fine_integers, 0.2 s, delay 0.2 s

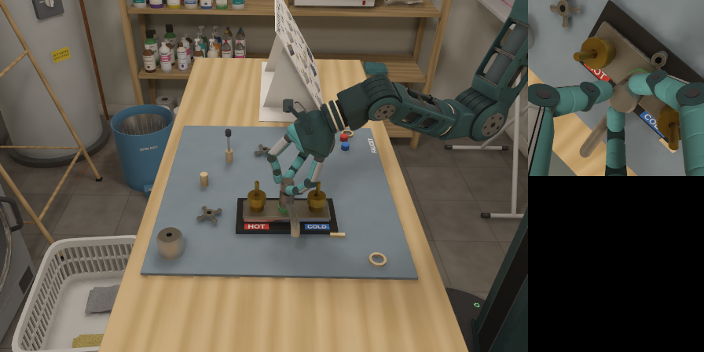R 530 261 108, 41 14 -90, -85 -29 -44, 22, tips 0 -13 148, 19 11 151, -19 11 151. Base. Camera 390 1001 680, 19 -78 -60, -97 -25 1
53004,26067,10807,-22393,15969,-3640,2163,0,-1254,14802,1942,1121,15127,-1938,1119,15116,0,0,0

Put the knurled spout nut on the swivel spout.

53003,26073,10468,-22386,15961,-3655,2325,0,-1353,14801,2047,1124,15130,-2041,1121,15119,0,-1,0
